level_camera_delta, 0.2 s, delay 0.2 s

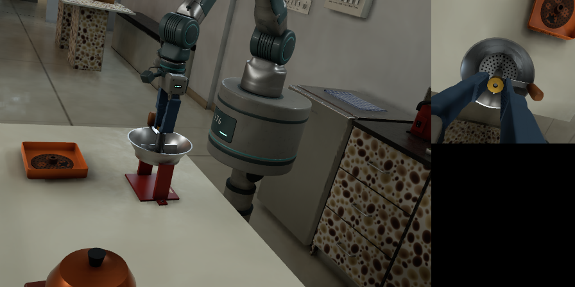R -56 400 1107, 0 100 -1, -42 1 91, 28. Camera 580, 8 35 93, 98 -22 0

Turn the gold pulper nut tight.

R501500502500512500472
